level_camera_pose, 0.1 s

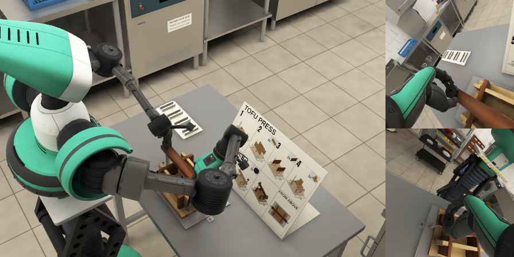R 53 1253 979, 0 100 0, -93 0 -38, 33, tips 14 24 125, 24 70 126, 7 72 126, -10 40 66, -21 39 59. L -88 1254 1186, 0 100 0, 1 0 -100, 33, tips 15 -23 124, 24 -70 126, 6 -71 125, -10 -40 66, -22 -39 59. Base. Camera 1409, 0 70 71, 100 -1 0
R513813495500600500407500462033t500500500i500500500m500500500r500500500l500500500 L478813547500600500501500400033t500500500i500500500m500500500r500500500l500500500 B500500500

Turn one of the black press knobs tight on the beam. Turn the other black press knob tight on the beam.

R513813495500600500403500477016t501509498i499496499m499494498r500500499l500500499 L478814547500600500485500401018t500497499i500502500m500501500r500500499
